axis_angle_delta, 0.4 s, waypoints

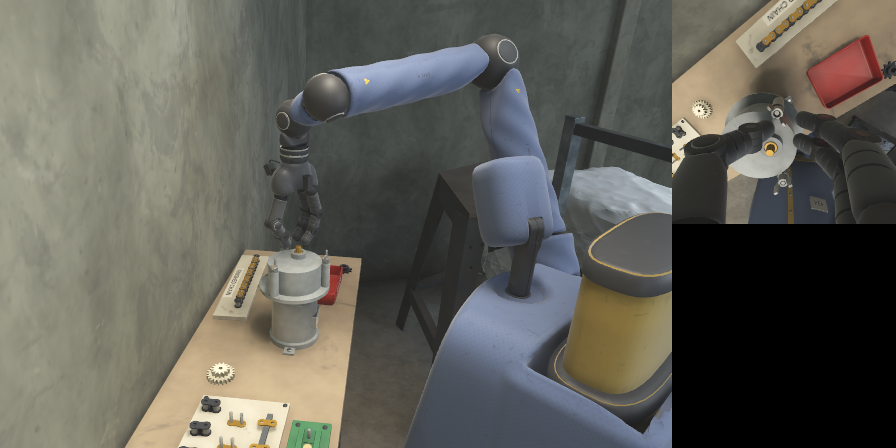R 524 122 220, 1 0 -100, 6 -100 0, 24, tips 0 -23 175, 15 23 177, -15 23 177. Base. Camera -308 811 695, 66 -65 -38, -69 -72 4

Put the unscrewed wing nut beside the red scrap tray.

position: 0.0 0.0 0.0; rotation: 0.92 0.15 -0.36 0.3; gripper: 1.5; thumb: 0.0 0.4 0.2; index: 0.0 -0.5 0.0; middle: 0.0 -0.7 0.0
base: 0.0 0.0 0.0
